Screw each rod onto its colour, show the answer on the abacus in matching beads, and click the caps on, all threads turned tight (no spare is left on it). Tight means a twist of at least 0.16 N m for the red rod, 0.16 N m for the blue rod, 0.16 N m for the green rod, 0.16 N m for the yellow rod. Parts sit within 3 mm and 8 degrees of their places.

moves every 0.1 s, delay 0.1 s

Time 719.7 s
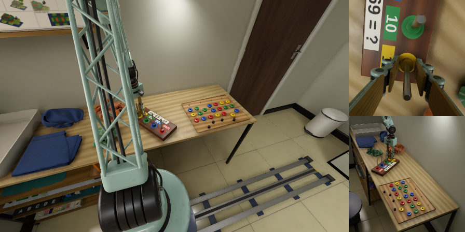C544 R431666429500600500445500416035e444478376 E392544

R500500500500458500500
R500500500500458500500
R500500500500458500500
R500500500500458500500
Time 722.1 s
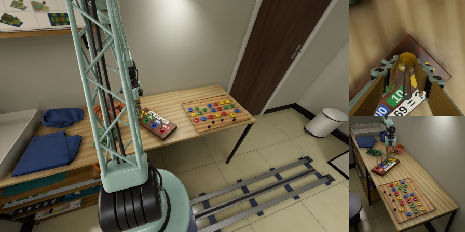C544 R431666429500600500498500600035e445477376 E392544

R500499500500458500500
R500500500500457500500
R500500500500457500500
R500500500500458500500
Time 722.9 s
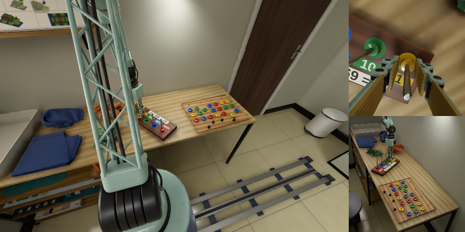C544 R431666429500600500405500530035e444477376 E392544

R500500500500478500500
R500500500500486500500
R500500500500493500500
hold
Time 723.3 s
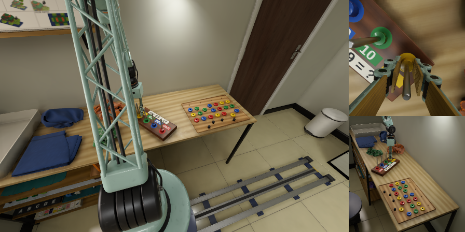C544 R431666429500600500400500501027e444477376 E392544

hold
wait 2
R500500500500517500500
R500500500500535500500
R500500500500542500500
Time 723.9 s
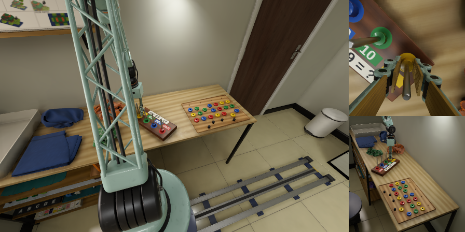C544 R431666429500600500400500510027e444477376 E392544

R500500500500542500500
R500500500500543500500
R500500500500543500500
R501500500500543500500
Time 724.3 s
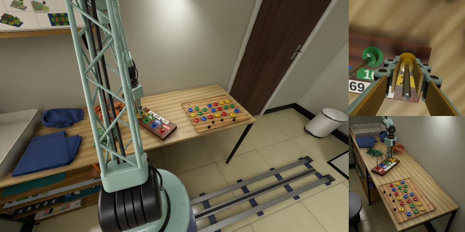C544 R431666429500600500425500566027e444477376 E392544

R501500500500542500500
R500500500500542500500
R500500500500543500500
R500500500500542500500
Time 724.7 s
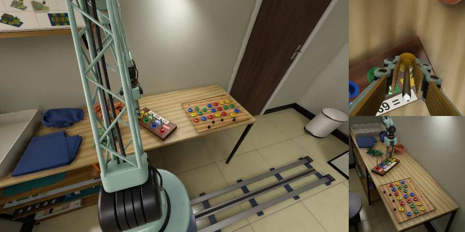C544 R431666429500600500478500598027e445477376 E392544

R501500500500543500500
R501500500500542500500
R501500500500542500500
R500500500500542500500
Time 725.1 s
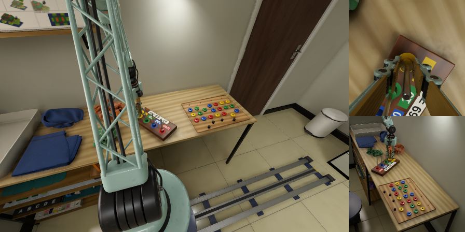C544 R431666430500600500539500592027e445477376 E392544

R500500499500543499500
R500500500500543499500
R500500500500542500500
R501500500500542501500
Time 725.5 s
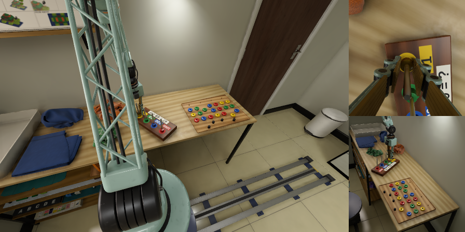C544 R431666430501600500586499552027e444477376 E392544

R501500500500542500500
R500500500500543500500
R500500500500543500500
R500500500500543500500
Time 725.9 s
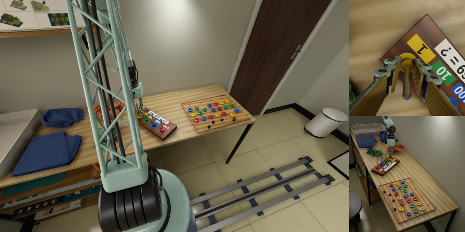C544 R431666429500600500600500492027e445477376 E392544

R500500500500542500500
R500500500500542500500
R500500500500543500500
R500500500500543500500
